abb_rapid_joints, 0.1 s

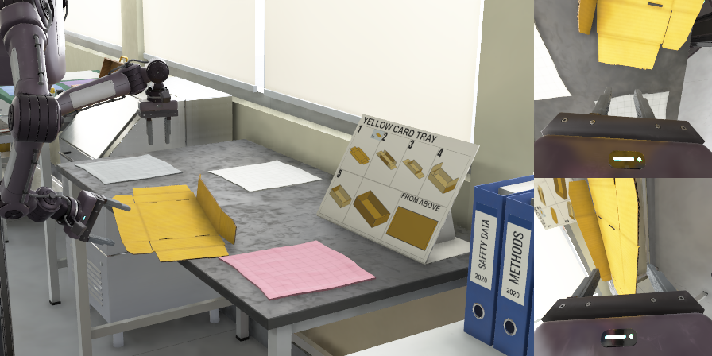R joints 16 54 -120 99 70 -4 -38, 255 -163 838, 79 44 -43, -44 -7 -89, 85. L joints -9 -10 21 119 -19 -108 -85, 370 298 942, 0 0 -100, -99 -17 0, 40. Torso joints 859. Base. Camera 342 -2146 1523, 14 95 -28, 99 -14 0
T_ROB_R: MoveAbsJ [16.3,53.7,-119.8,99.0,70.0,-4.3,-37.8], vmax, fine, tool0;
T_ROB_R: g_MoveTo 85.2;
T_ROB_L: MoveAbsJ [-8.7,-9.9,21.3,118.8,-19.2,-108.1,-84.6], vmax, fine, tool0;
T_ROB_L: g_MoveTo 39.8;
Set_torso [859.3];
Set_base [0.0,0.0,0.0];

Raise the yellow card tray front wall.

T_ROB_R: MoveAbsJ [15.5,52.7,-119.3,97.3,70.7,-3.7,-36.5], vmax, fine, tool0;
